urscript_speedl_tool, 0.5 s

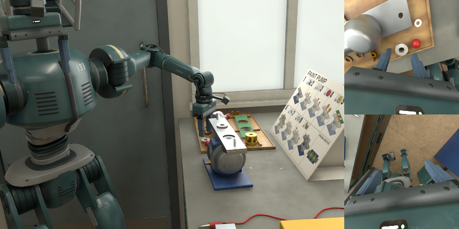R -293 132 748, 0 100 0, -71 0 -70, 110. L 102 502 1294, 0 100 0, -55 0 -83, 50. Base. Camera 558, -2 31 95, 100 6 0

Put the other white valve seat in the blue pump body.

speedl(in_tool([0.000, 0.000, 0.000, 0.00, 0.00, 0.00]), a=5) # right
rq_move(0) # right
speedl(in_tool([0.000, 0.000, 0.056, 0.00, 0.00, 0.00]), a=5) # left
rq_move(140) # left
set_base([0.000, 0.000, 0.000])
